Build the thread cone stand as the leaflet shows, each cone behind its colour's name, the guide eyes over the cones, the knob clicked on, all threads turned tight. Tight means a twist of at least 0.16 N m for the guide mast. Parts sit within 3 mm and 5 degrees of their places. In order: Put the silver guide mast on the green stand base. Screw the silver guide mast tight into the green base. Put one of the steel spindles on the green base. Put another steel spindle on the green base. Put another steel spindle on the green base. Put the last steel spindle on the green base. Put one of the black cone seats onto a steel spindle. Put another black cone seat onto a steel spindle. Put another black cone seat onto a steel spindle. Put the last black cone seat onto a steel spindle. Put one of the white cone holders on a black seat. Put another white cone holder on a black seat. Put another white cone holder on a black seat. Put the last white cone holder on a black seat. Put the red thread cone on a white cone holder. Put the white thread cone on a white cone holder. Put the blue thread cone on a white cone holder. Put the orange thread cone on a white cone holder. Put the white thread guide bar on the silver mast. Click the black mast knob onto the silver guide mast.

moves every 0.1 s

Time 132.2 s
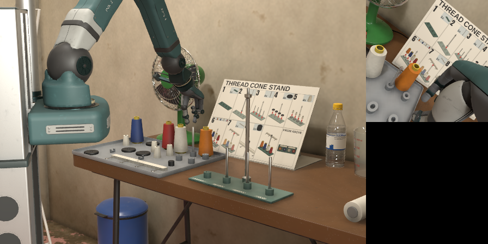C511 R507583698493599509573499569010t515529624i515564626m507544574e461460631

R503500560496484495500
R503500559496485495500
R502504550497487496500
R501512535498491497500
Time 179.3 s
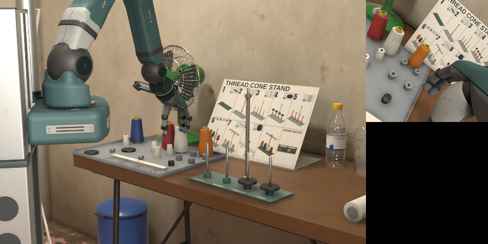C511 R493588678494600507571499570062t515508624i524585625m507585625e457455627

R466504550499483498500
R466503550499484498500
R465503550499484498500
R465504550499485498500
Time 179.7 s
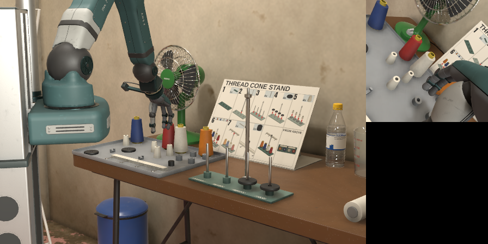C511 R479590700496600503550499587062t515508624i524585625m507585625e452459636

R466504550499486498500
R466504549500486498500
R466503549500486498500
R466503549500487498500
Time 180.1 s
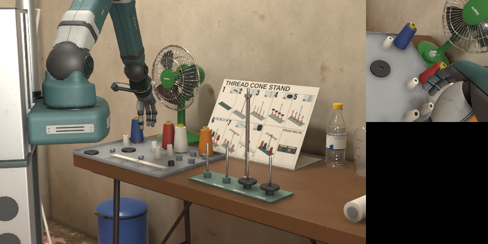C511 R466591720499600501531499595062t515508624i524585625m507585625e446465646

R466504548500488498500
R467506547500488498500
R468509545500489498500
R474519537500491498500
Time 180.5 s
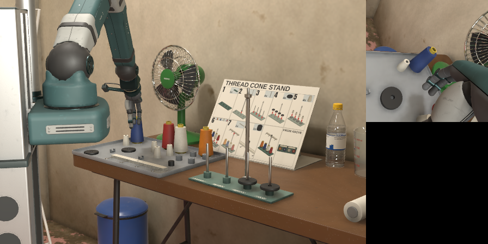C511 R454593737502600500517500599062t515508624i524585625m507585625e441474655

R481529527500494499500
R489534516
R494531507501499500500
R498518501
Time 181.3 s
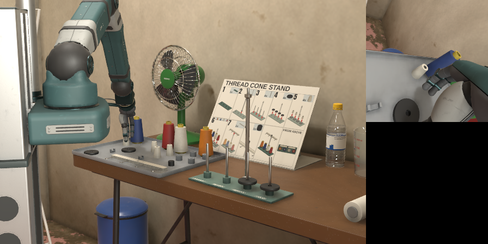C511 R447608747503600500509500600062t515508624i524585625m507585625e439486664

R500524500
R500528500
R500524500
R500513499
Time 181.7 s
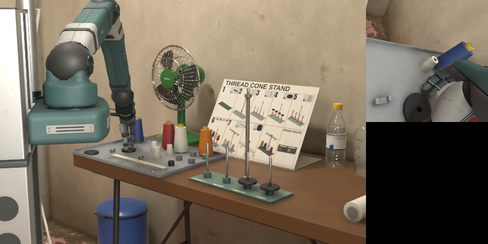C511 R447618748503600500509500600062t515508624i524585625m507585625e440494668

R500505499
hold
hold
Rt500505500i500495500m500495500
hold
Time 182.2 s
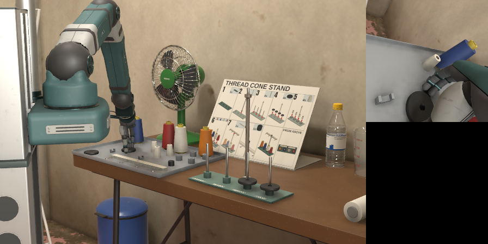C511 R447619747503600500509499600062t515508624i524585625m507584625e440494668

Ri500495500m500495500
Rt500505500i500495500m500495500
Ri500495500m500495500
Rt501500500i500495500m500499500
Ri500495500
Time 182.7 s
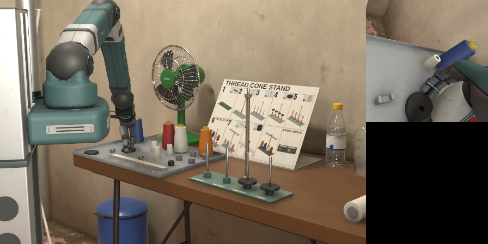C511 R447619748503600500509499600053t515511624i524578625m507579626e440494668

Ri500495500
Ri500495500
Rt500505500i500499500m500498499
Rt500507500i500499500m500497500
Ri500498500m500497500
hold
Rm500497499
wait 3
R501500500
R501499500
R500498500
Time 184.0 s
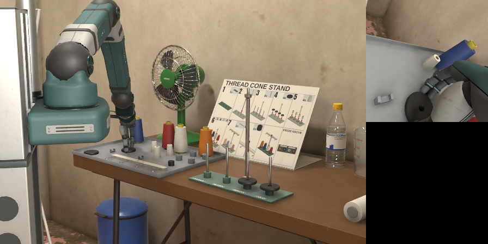C511 R447619748503600500509499600051t515512625i524577626m507578625e440494668

R500495499
R501492499
R503486496
R507481491500501500500
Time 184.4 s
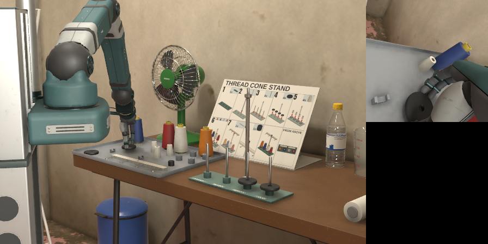C511 R448614746504600500510499600051t515512625i524577626m507578625e440491667

R517479479500503499500
R527481467500505499500
R533484460500506499500
R534486458499506499500
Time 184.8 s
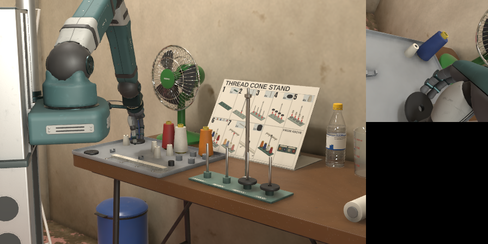C511 R457608735505600501515499599051t515512625i524577626m507578625e444481660

R534488457499507499500
R535488458499507499500
R536487458499508499500
R536487457499508499500
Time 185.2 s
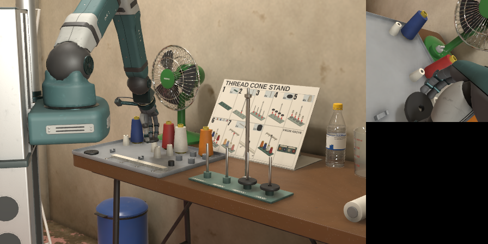C511 R473602715506600499527499596051t515512625i524577626m507578625e451472651

R536487457499509499500
R536487457499509499500
R536487457499509499500
R536488457499510498500
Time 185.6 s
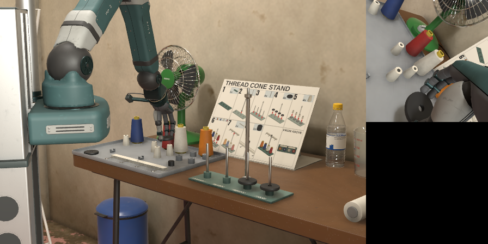C511 R487596698508600498540499592051t515512625i524577626m507578625e456464641

R537488457499510499500
R537488457499511499500
R537487456499511499500
R537487456499511499500
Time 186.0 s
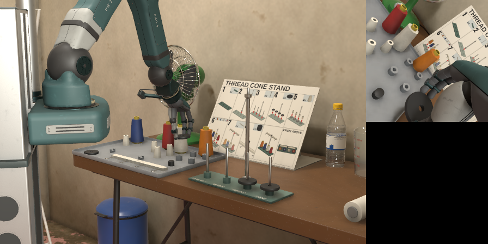C511 R499592682509600496552499585051t515512625i524577626m507578625e461459630

R537487456498512499500
R537487456499512499500
R537487456499512499500
R537487455498512499500
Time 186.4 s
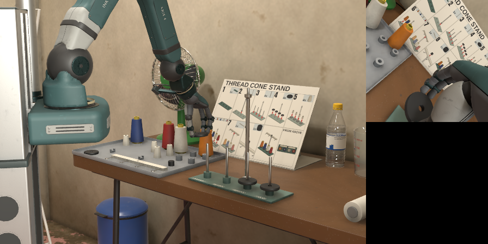C511 R515586663509599493567499574051t515512625i524577626m507578625e463455619

R537487455498512499500
R537488456499512499500
R536493457499512499500
R533500461499510499500
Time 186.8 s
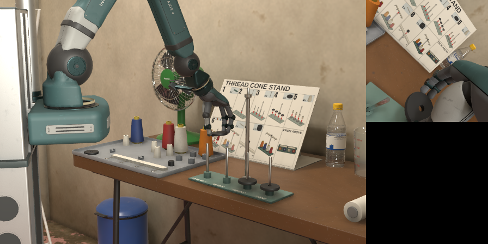C511 R529582646508599490579500561051t515512625i524577626m507578625e465453610

R522513473499506499500
R511522487
R504517495
hold
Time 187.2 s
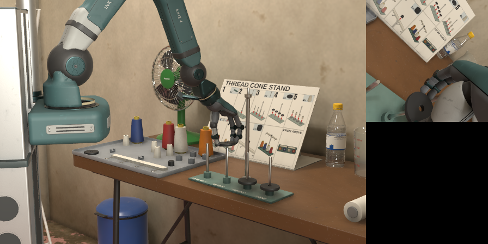C511 R533588641508599489581500558051t515512625i524577626m507578625e472457610

R500500498500500500500
hold
hold
hold
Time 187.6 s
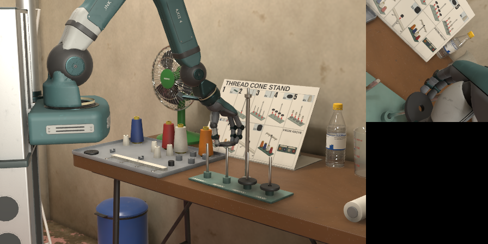C511 R533588641508599489581500558051t515512625i524577626m507578625e472457610

R501503501
R502507502
R502510501
R500512500
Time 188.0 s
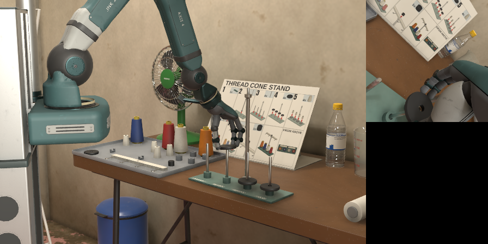C511 R534591641508599489581500558051t515512625i524577626m507578625e474458611

R499521500
R500530500
R501537500
R500537500
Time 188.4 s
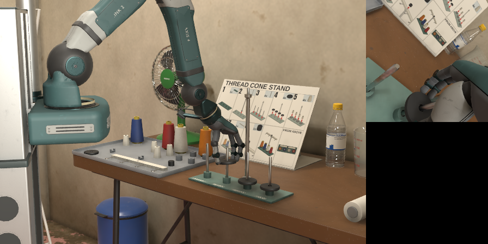C511 R534602641508599489581500558051t515512625i524577626m507578625e483466615

R499532500i499497499m500498500
R500524500
R500513500
hold
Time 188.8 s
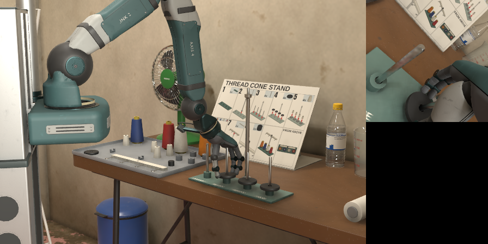C511 R533613641508599489581500558051t515512625i523577625m507578626e490474618

R500500500
hold
Rt500504500i500498500
Rt500501500i500499500m500499500
Rt500499500i500501500m500501500
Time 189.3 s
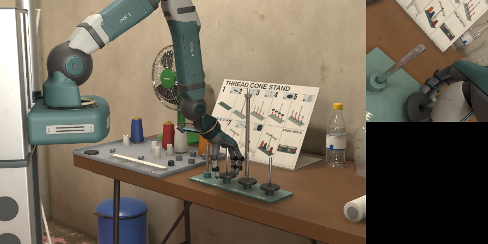C511 R533613641508599489581500558052t515511625i524577625m507578626e490475618

Rt500497500i500503500m500503500
Ri500503500m500503500
hold
R499498500t500501500i500503500m500503500
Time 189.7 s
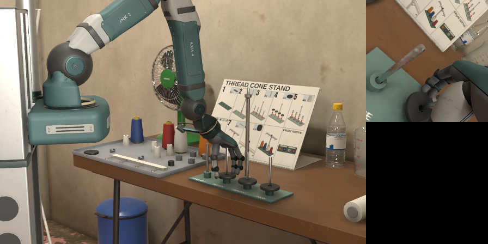C511 R533613641508599489581500558057t515509625i524580625m507581626e490475618

R496487503i500503500
R491476507501498500500t500502500
R478479517501495500500
R465489527501491501500
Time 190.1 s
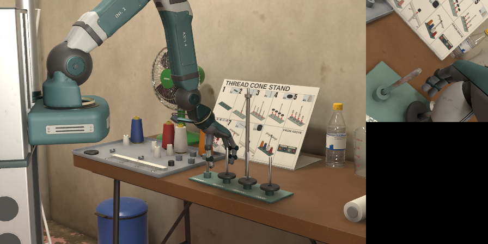C511 R527606646509599490578499562058t515510625i524583625m507583626e484468619

R459497533501489501500
R457499535501488501500
R456500536501488501500
R456500536501488502500
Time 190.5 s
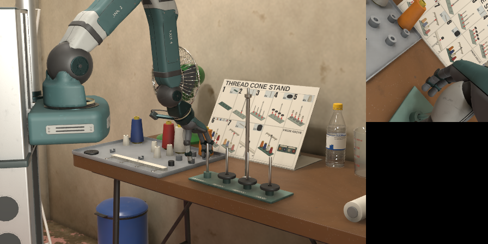C511 R510605660509599493566499575058t515511625i524583625m507583626e476466627

R455500536501488502500
R455499537502487502500
R455499537502487501500
R455500536501487502500
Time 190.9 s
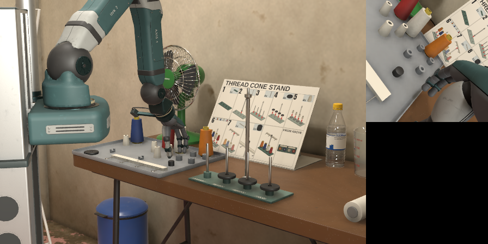C511 R494605672509600496554499584058t515511625i524583625m507583626e467466635

R455500536501487502500
R454500536501488502500
R454499537501488502500
R454499537501488502500
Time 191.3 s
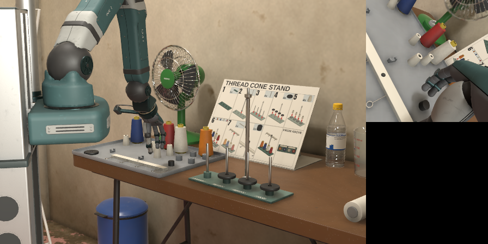C511 R475605689507600498536500593058t515511625i524583625m507583626e457466642

R454500536501488502500
R454500536501489502500
R454500536501489502500
R454499536501490502500
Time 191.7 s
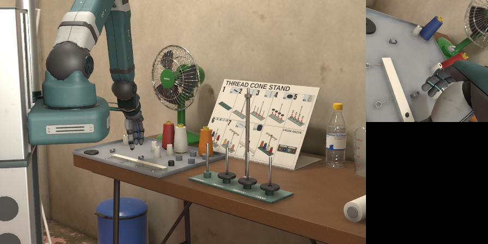C511 R459605701505600499522500598058t515511625i524583625m507583626e446468648

R454499536501490502500
R455499535501491502500
R455500535501491502500
R455500535500492502500
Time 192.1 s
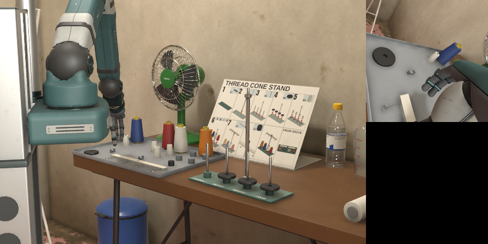C511 R439604718503600501507499600058t515511625i524583625m507583626e437471653

R455499535500492502500
R455499534501493502500
R455499534501493502500
R457501532500494502500
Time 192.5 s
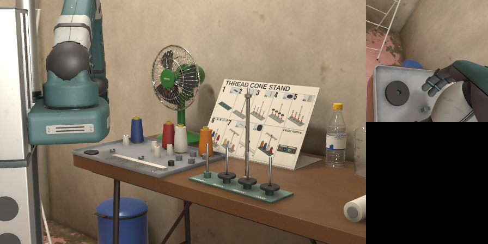C511 R421604732500600500497500600058t515511625i524583625m507583626e428475658

R468507524500496501500
R480513514501497501500
R491510506
hold
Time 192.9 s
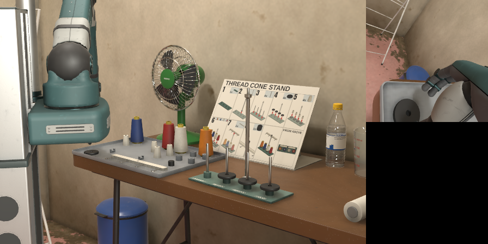C511 R414608738499600501493499600058t515511625i524583625m507583626e423481662

hold
R500500499
R500503500t500497500i500503500m500502500
R501513500
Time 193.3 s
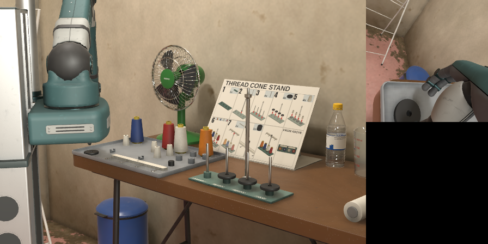C511 R413608738499600501493499600059t515510625i524583625m507584626e423482662

R501523499t500498500
R501526500
R500523500
R500514499500500500500
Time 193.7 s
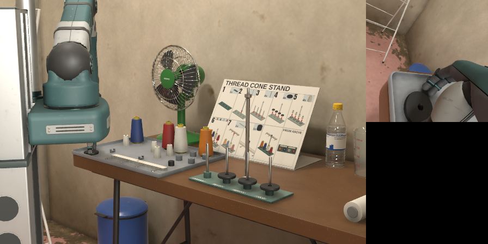C511 R414618738499600501493499600062t515508625i524585625m507585626e423489666

R500505499
Rm500501500
hold
Rt500505500i500495500m500495500
hold
Ri500495500
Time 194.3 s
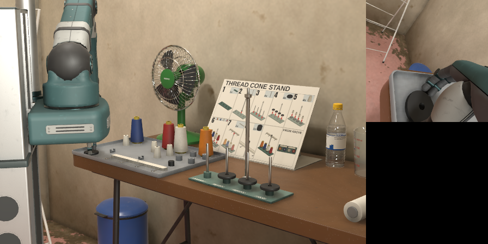C511 R414619738499600501493499600059t515509625i524583625m507583625e423490666

Ri500495500m500495500
Rt500504500i500495500m500495500
Rt500505500i500495500m500495500
Ri500495500m500495500
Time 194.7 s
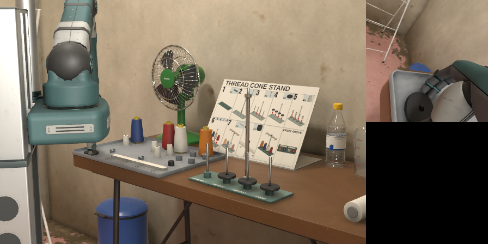C511 R414619738499600501493499600051t515510625i524576625m507577625e423490666

Rt501500500i500501500m500495500
Rt500504500i500499500m500499500
Rt500506500
Ri500497500m500499500
hold
Rt500506500
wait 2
Rt500507499m500497499
R500501500
R500500500
R500498500
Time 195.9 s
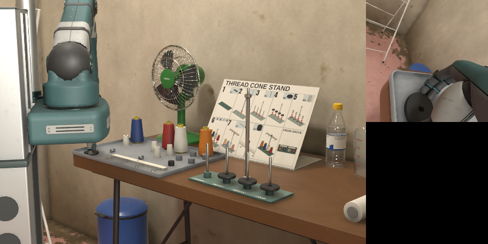C511 R414619738499600501493499600050t515511624i524575626m507576625e423490666

R501495500
R502492499
R506491495500501500500
R513490489500503500500
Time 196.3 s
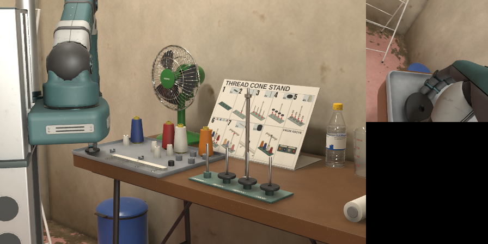C511 R415616737499600501494499600050t515511624i524575626m507576625e424487665

R526488480500505500500
R536486472500507500500
R541486468500508500500
R542486467499509500500
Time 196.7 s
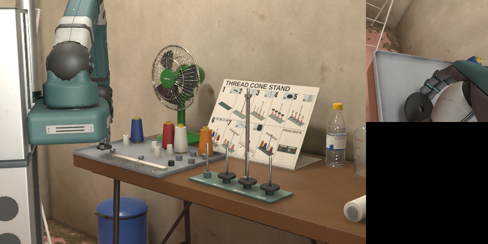C511 R428611727499600501503499600050t515511624i524575626m507576625e430479660

R542486467499510500500
R543486468500510500500
R543486468500510500500
R543486467499511500500
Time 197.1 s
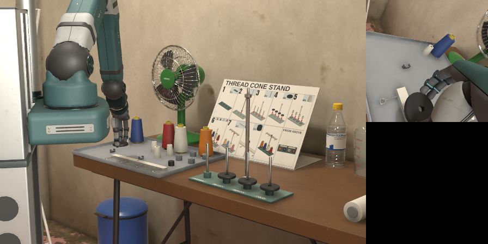C511 R444605713499600502517499598050t515511624i524575626m507576625e439470653

R544485467499511500500
R544486467499511500500
R544486467499512500500
R544486467500512500500
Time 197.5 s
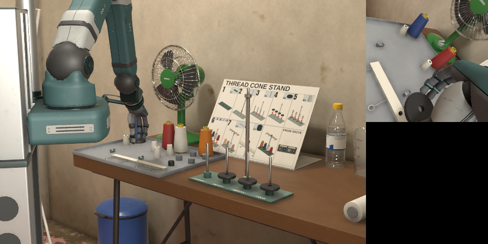C511 R461599700499600501533500594050t515511624i524575626m507576625e447463644

R544485467500513499500
R545485467500513499500
R545485467499514500500
R544486466499514500500
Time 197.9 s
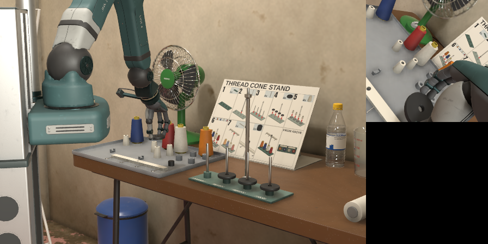C511 R481592685499600501553499585050t515511624i524575626m507576625e453458633

R544486466499514500500
R545486466500514499500t501506500i499497499
R545485466500514499500
R544486465499514500500
